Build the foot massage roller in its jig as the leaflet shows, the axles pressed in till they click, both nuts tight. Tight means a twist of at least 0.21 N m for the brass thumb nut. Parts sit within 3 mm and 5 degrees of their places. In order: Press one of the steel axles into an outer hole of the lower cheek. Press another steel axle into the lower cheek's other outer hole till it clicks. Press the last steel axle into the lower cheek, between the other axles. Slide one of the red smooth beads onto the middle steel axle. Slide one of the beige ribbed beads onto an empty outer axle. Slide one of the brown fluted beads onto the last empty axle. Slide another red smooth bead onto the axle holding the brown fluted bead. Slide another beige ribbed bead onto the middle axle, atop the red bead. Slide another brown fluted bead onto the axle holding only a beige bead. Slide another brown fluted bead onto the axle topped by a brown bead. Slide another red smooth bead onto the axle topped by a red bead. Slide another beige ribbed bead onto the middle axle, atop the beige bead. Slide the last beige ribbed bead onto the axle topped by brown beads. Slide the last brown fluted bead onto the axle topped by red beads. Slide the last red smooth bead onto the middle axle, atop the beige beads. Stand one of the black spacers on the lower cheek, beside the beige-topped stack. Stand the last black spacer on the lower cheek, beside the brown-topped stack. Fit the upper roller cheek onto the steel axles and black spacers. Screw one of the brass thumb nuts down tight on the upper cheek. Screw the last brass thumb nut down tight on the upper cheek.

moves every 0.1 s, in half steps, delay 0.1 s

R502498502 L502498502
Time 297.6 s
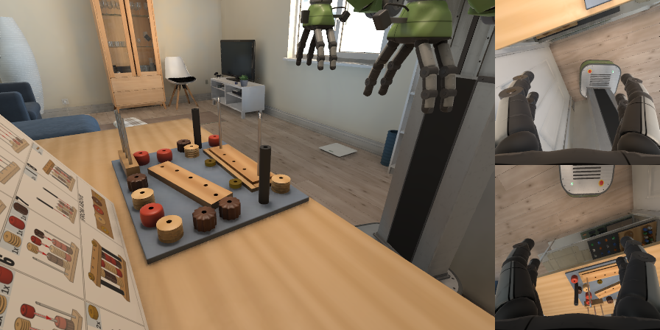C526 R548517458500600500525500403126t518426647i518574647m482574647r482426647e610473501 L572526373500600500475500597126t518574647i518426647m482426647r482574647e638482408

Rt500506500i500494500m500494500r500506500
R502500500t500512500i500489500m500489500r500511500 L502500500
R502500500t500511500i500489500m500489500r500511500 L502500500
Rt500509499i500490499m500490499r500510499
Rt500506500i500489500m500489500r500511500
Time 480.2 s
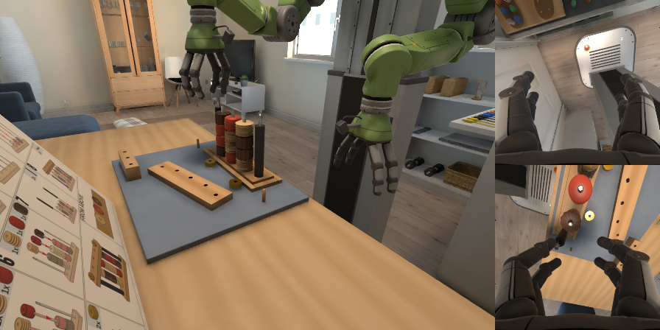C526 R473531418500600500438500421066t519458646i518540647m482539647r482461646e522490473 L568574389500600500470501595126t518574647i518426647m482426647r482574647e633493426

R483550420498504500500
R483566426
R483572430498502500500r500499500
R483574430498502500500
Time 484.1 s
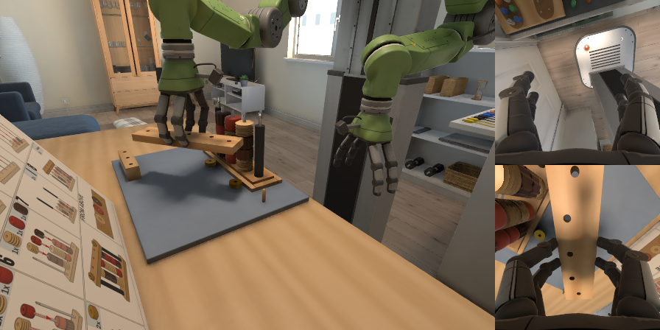C526 R468542383499600499478499403054t519465646i518535646m482535646r482465646e508492448 L568574389500600500470500595126t518574647i518426647m482426647r482574647e633493427

R510440510502442500500m500471492r500528492e504458504 Le500500500
R512460512502440498500
R514478514502438498500i500472493
R514490514502436500500
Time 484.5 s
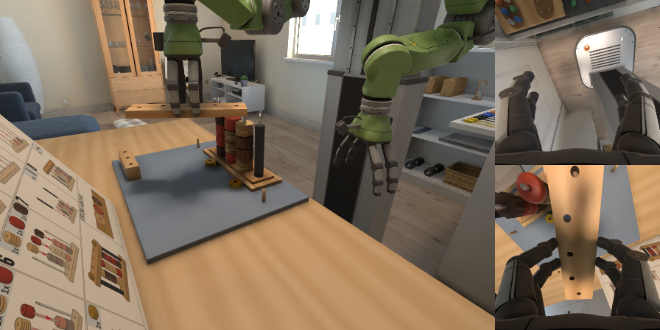C526 R469532385500600499517499401054t519465646i518535646m482535646r482465646e509486449 L568574389500600500470500595126t518574647i518426647m482426647r482574647e632493427

R514496514500436500500
R514496512500436500500
R514498512500436500500
R514500512500438500500
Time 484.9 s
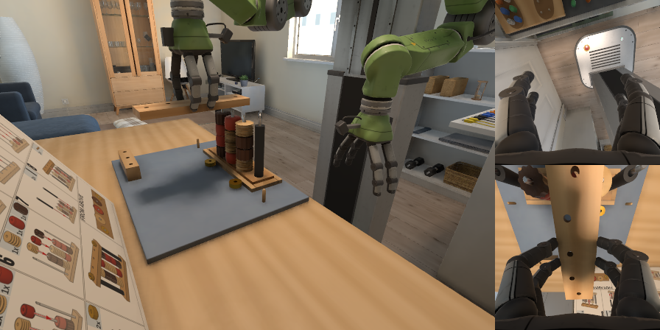C526 R472531388500600499562500421054t519465646i518535646m482535646r482465646e511484452 L568574389500600500470500595126t518574647i518426647m482426647r482574647e633493427

R512500514502438500500
R512498514502436500500t500520495m500472493r500527493
R514498512500436500500
R514498512500438500500
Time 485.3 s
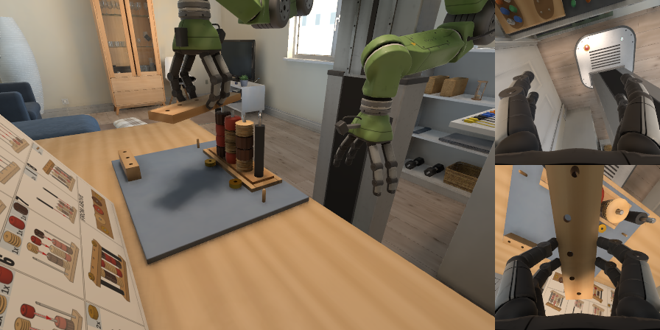C526 R475531390500600500591500460054t519465646i518535646m482535646r482465646e514483455 L568574389500600500470500595126t518574647i518426647m482426647r482574647e633493426

R512498514500438500500
R512498514500438500500
R512500512500436500500e508508512 Le500500500
R512500512500436500500e508512512
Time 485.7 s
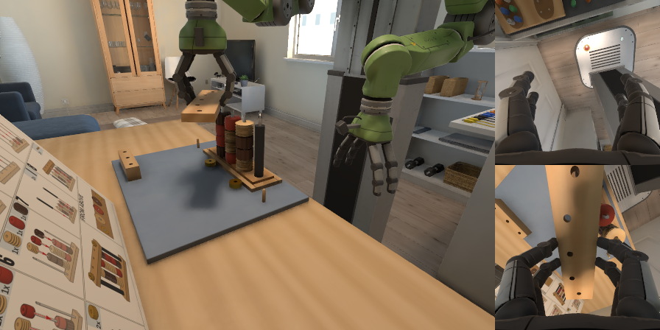C526 R478531393500600500600500507054t519465646i518535646m482535646r482465646e516481459 L568574389500600500470500595126t518574647i518426647m482426647r482574647e633493426

R512498512500440500500e508508512
R512498510500448500500e508504510
R508500508500470500500
hold
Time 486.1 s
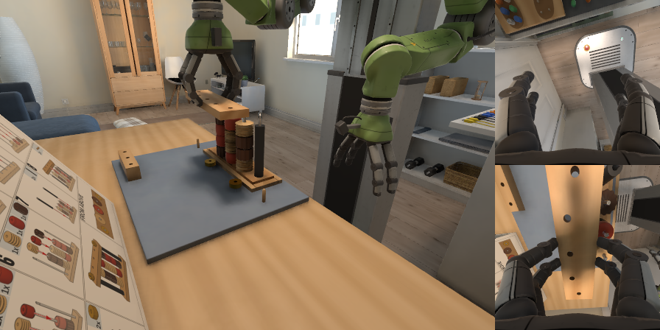C526 R480531395500600499587500550054t519465646i518535646m482535646r482465646e518483461 L568574389500600500470500595126t518574647i518426647m482426647r482574647e633493427

hold
hold
R500498500
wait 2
R518498518500498500500e512512516 Le500498500
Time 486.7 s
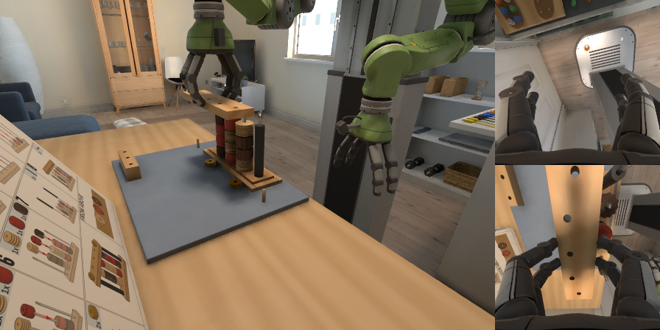C526 R481531395500600500585500553054t519465646i518535646m482535646r482465646e518483461 L568574389500600500470500595126t518574647i518426647m482426647r482574647e633493426

R538498535e524516536
R545500543
R543498543
R536498534e520512534 Le500500500
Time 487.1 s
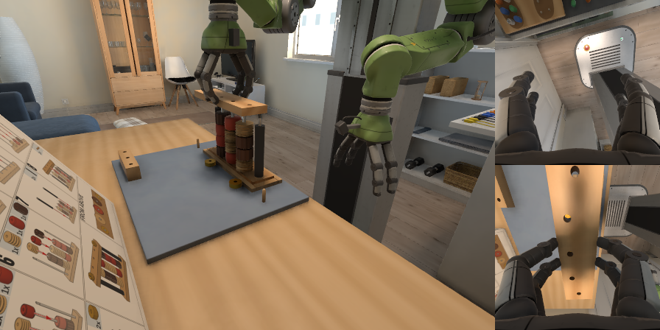C526 R488531402500600499584501554054t519465646i518535646m482535646r482465646e522486468 L568574389500600500470500595126t518574647i518426647m482426647r482574647e632493426

R526498522e512512522
R512500510
hold
R500500500
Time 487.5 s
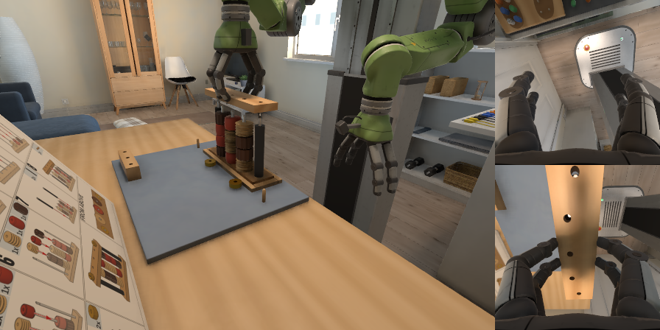C526 R493531407500600499584501554054t519465646i518535646m482535646r482465646e525488474 L568574389500600500470500595126t518574647i518426647m482426647r482574647e633493427

hold
hold
hold
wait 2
R500502500
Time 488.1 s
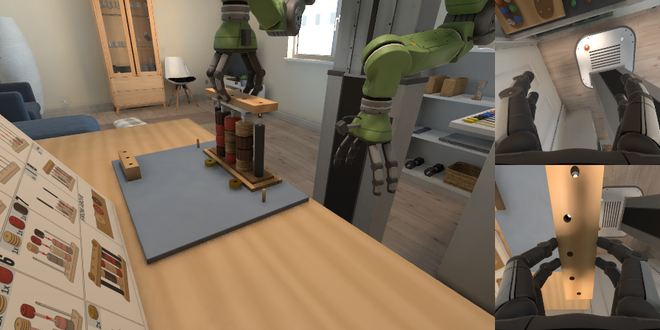C526 R493531407500600500584500554054t519465646i518535646m482535646r482465646e525487474 L568574389500600500470500595126t518574647i518426647m482426647r482574647e633493426

R500506500
R500508502
R500508502
R500510502
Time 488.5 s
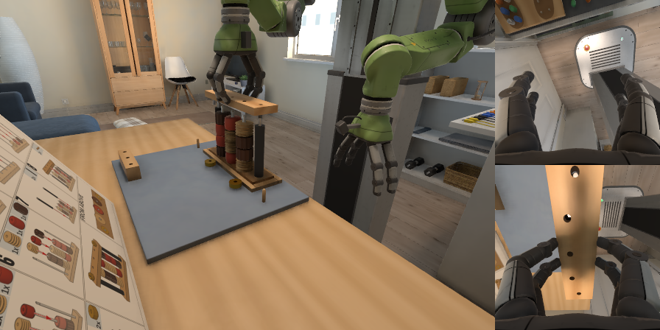C526 R493532407500600500584500554054t519465646i518535646m482535646r482465646e525488474 L568574389500600500470500595126t518574647i518426647m482426647r482574647e633493426

R500510500
R500508500
R500508500
R500508500
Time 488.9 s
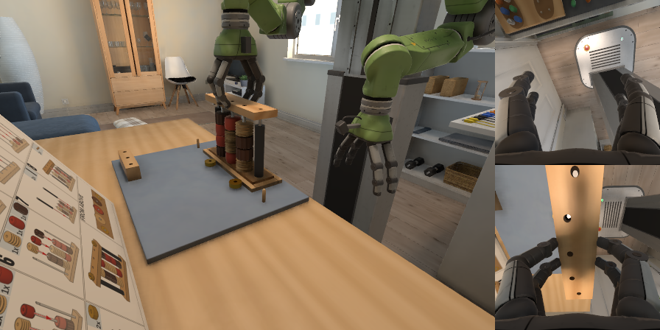C526 R493534407500600500584500554054t519465646i518535646m482535646r482465646e525489474 L568574389500600500470500595126t518574647i518426647m482426647r482574647e633493426

R500506500
R500504502
hold
hold
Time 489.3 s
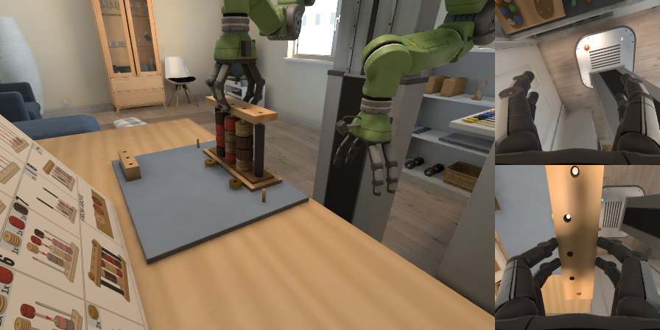C526 R493536407500600500584500554054t519465646i518535646m482535646r482465646e526490475 L568574389500600500470500595126t518574647i518426647m482426647r482574647e633493426

hold
R500506500
R500514500
R500512500
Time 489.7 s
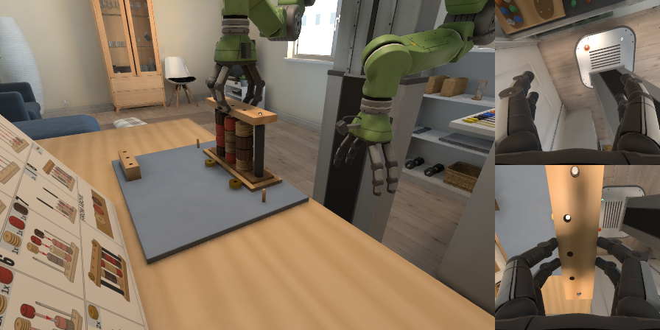C526 R493538407500600500584500554054t519465646i518535646m482535646r482465646e526491475 L568574389500600500470500595126t518574647i518426647m482426647r482574647e633493426

R500508500
R500506502
R500504502
hold
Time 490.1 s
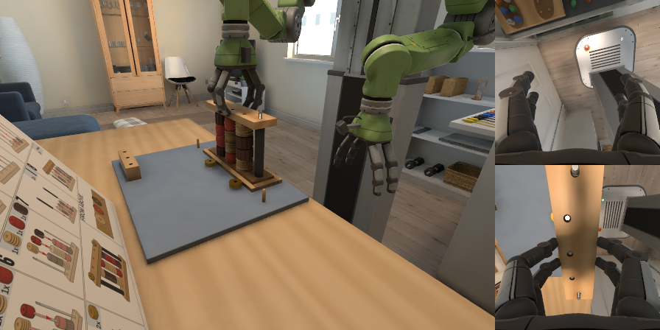C526 R493539407500600499584500554054t519465646i518535646m482535646r482465646e526492475 L568574389500600500470500595126t518574647i518426647m482426647r482574647e633493426

hold
Rt500510498i500485497m500485497r500514497
R500500500t500501500i500499500m500499500r500501500
R500498500t500499500i500501500m500501500r500499500
R500496502t500499500i500501500m500501500r500499500
R500480502t500498500i500501500m500501500r500499500
R500462500t500498500i500502500m500502500r500498500
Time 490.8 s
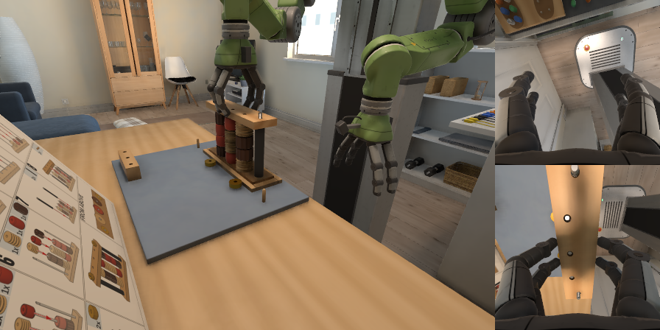C526 R493538407500600500584500554059t519463647i518537646m482537646r482463646e526492475 L568574389500600500470500595126t518574647i518426647m482426647r482574647e633493426

R500458500t500494500i500506500m500506500r500494500
R500462500t500495500i500505500m500505500
R500478500
hold
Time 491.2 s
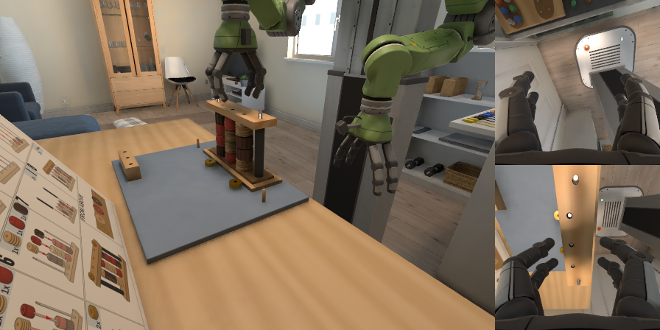C526 R493530407500600499584501554068t519458647i518542646m482542647r482458646e525488474 L568574389500600500470500595126t518574647i518426647m482426647r482574647e633493427

hold
R496498484500476500500t500503500i500497500m500497500r500503500
R494494468500452500500t500509500i500491500m500491500r500509500
R495492458500442500500t500512500i500488500m500488500r500512500e484492464
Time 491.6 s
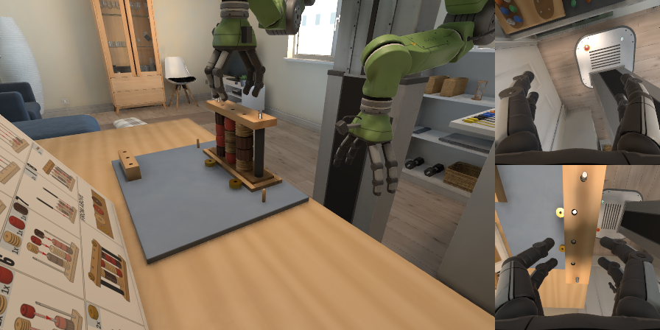C526 R492529404500600500577500564066t519459647i518541646m482541646r482459646e525487472 L568574389500600500470500595126t518574647i518426647m482426647r482574647e633493426

R495494456500440500500t500511500i500489500m500489500r500512500e485494462
R495496458500440500500t500506499i500491499m500491499r500509499
R495494458498440500500t500502500i500499500m500499500r500501500
R493494458498440500500t500503499i500496499m500496499r500504499
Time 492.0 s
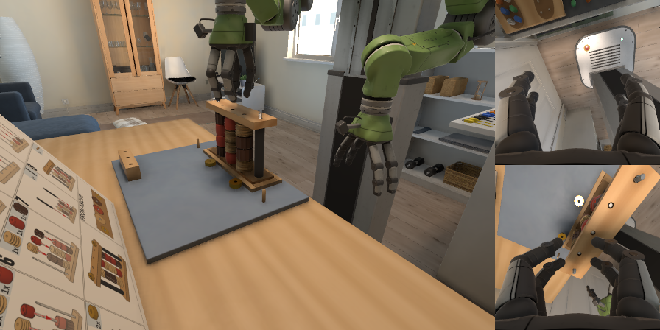C526 R491528395500600501540499592041t519471646i518528646m482528646r482472646e521484464 L568574389500600500470500595126t518574647i518426647m482426647r482574647e633493426

R493494460498440502500t500511498i500486497m500486497r500514497
R495496460498440502500t500502500i500497500m500496500r500504500
R495500460498440500500t500497501i500504501m500504501r500496501
R495512460498442500500
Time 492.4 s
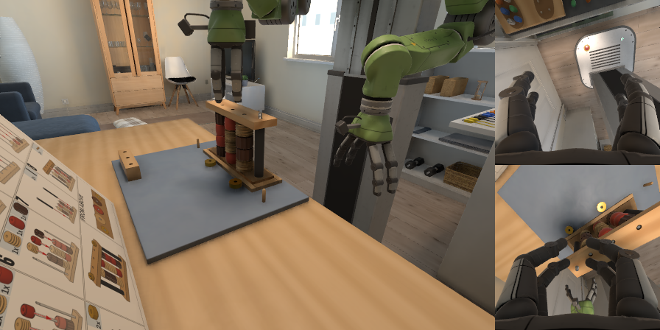C526 R490527385500600500494500600030t519476646i518522645m482522645r482478645e518480456 L568574389500600500470500595126t518574647i518426647m482426647r482574647e633493426

R495530462500448500500i500504501
R496560474500464500500
R498588488498480500500
R498600496496488500500
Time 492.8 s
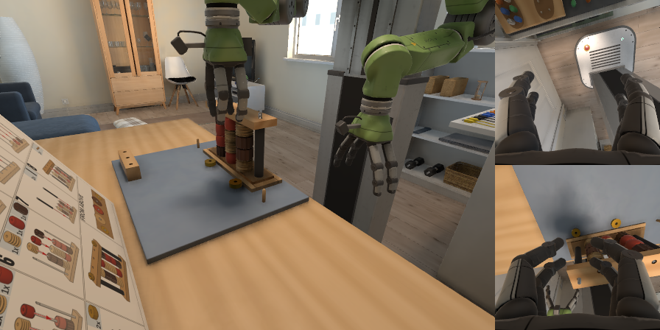C526 R489537378500600501461499592039t519472646i518528646m482528646r482472646e516481449 L568574389500600500470500595126t518574647i518426647m482426647r482574647e633493426

R498600500496494502500
R500590500498498502500
R500580500498498500500
R500560500
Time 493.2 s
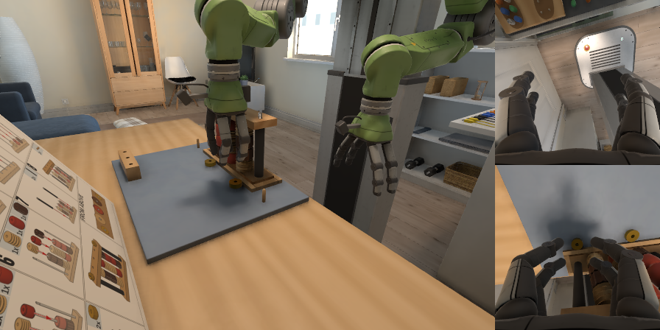C526 R489558377500600501456499590039t519472646i518528646m482528646r482472646e516489448 L568574389500600500470500595126t518574647i518426647m482426647r482574647e633493426

R500542502498500500500
R500520504
R500506504
hold
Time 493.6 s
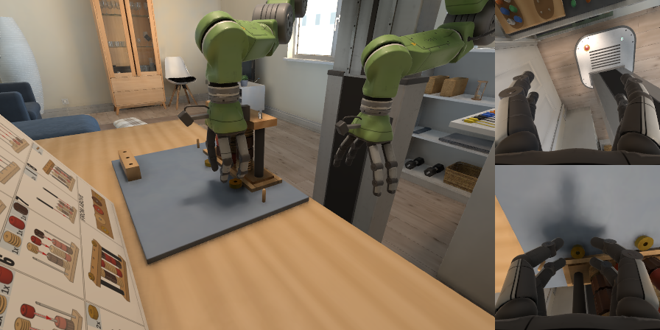C526 R489566377500600501456500590039t519472646i518528646m482528646r482472646e516493448 L568574389500600500470500595126t518574647i518426647m482426647r482574647e633493426

hold
hold
R500514502t500505500i500495500m500495500r500505500
R500528502m500491500r500509500
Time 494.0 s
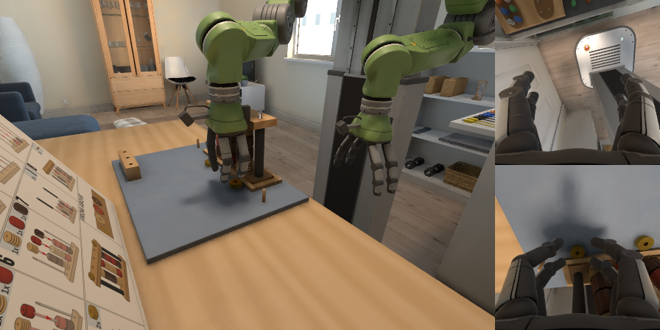C526 R489566377500600500456500590039t519473646i518528646m482528646r482472646e516493448 L568574389500600500470500595126t518574647i518426647m482426647r482574647e633493426

R502534502t500505500i500495500m500496500r500504500
R500532502t500505500i500495500m500496500r500504500
R500522502t500504500i500495500m500497500r500503500
R500512502t500504499i500493498m500492498r500508498
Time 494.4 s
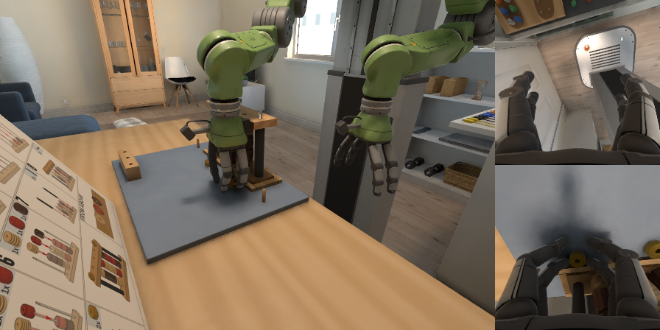C526 R489573377500600501456500590025t519480646i518521646m482522646r482478646e516495447 L568574389500600500470500595126t518574647i518426647m482426647r482574647e633493426

Rt500504498i500492497m500490497r500510497
Rt500507498i500491497m500487497r500513497
R500502502t500506498i500492498m500486496r500514496
Rt500505498i500494498m500485495r500515495
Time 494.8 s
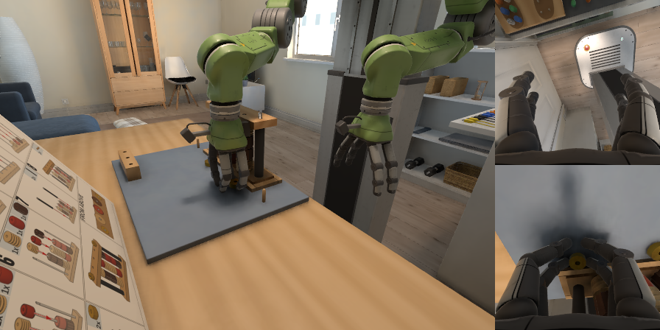C526 R489574377500600500456500590007t519487644i518511643m482520646r482480646e516495447 L568574389500600500470500595126t518574647i518426647m482426647r482574647e633493426

Rt500494502i500508503m500498500r500502500
Rt500493503
Rr500503500
Rm500496500r500504500
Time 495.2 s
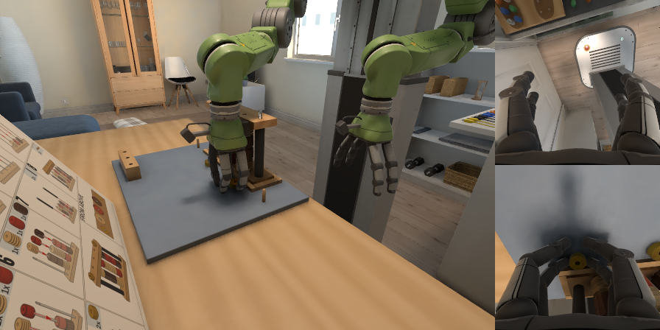C526 R489574377500600500456500590019t519482646i518517646m482521647r482479647e516495447 L568574389500600500470500595126t518574647i518426647m482426647r482574647e633493426

hold
Rr500505499
R500496502m500495499r500505499
R502472502500498500500m500494499r500506499
R504442500500494500500
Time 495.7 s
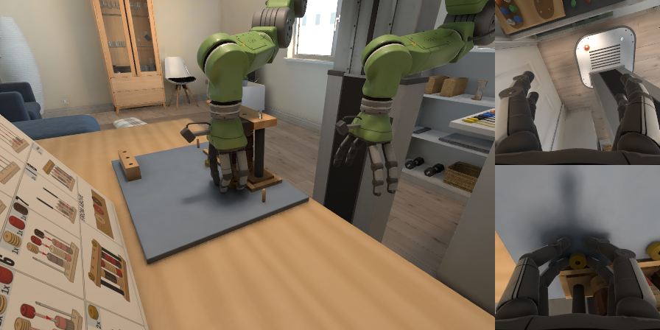C526 R489572377500600500455500589021t519482646i518518646m482521648r482479647e516495448 L568574389500600500470500595126t518574647i518426647m482426647r482574647e633493426

R506416498500490500500
R508402498500486500500m500493498r500507498e504462502 Le500498500
R510394496500482500500e504454498 Le500498502
R510396496502482500500m500492497r500508498
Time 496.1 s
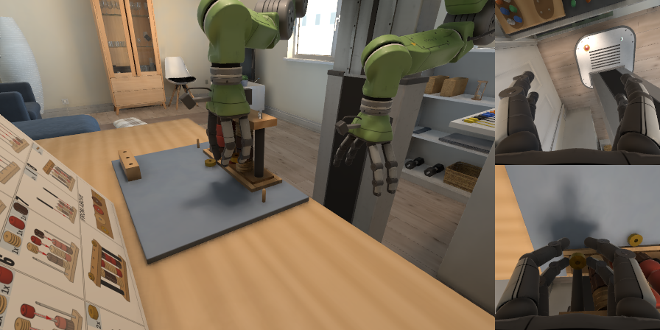C526 R490555376500600499448500585021t519482646i518518646m482521648r482479648e517490449 L568574389500600500470500595126t518574647i518426647m482426647r482574647e633493427

R510398496502482500500
R510402494502480500500m500492497r500508497
R516424492502470500500m500492497r500509497
R524448488502460498500
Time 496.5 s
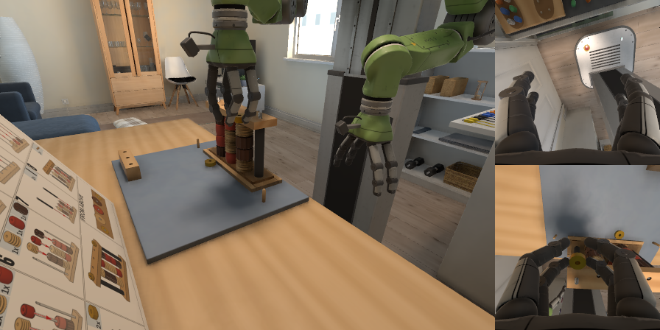C526 R492533375499600499435500576021t519482646i518518646m482520647r482480647e517481448 L568574389500600500470500595126t518574647i518426647m482426647r482574647e632493426

R530474486502448498500m500491497r500509497
R532494484500442500500r500510497
R532504484500440500500m500490497
R532508484500440500500r500510496
